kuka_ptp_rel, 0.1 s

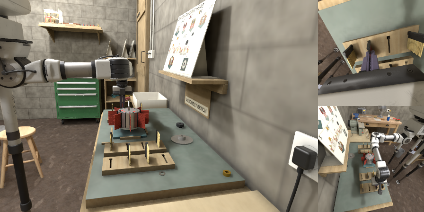R joints -2 93 -93 93 -87 86 1, 604 409 88, 0 0 -100, 100 6 0, 2. Torso joints 615. Base. Camera 632 -762 377, 17 96 -24, 99 -16 3

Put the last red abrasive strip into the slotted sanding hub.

PTP_REL {A1 0.30, A2 1.11, A3 0.97, A4 0.34, A5 0.90, A6 0.87, A7 1.07}
GRIP(0.2)
